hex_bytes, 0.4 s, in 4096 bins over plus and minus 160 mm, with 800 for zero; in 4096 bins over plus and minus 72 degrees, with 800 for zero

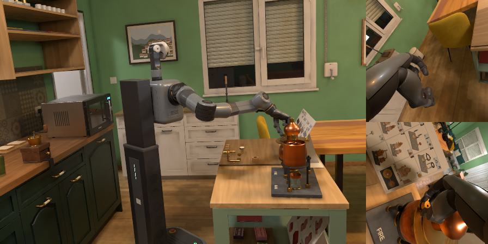R 505 460 1775, 8 95 -31, 97 0 26, 15, tips 15 30 123, 25 61 124, 6 63 125, -14 43 57. L -42 407 2620, 0 100 0, -81 0 -59, 17, tips 17 -23 108, 26 -69 109, 6 -44 75, -13 -40 67. Base. Camera 1464, -2 20 98, 100 8 0

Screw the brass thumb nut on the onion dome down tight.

800800800800800800C7E7B56E884680888B82080089F829800800800800800800800800800D32800800800800800800800800800800800800800800800
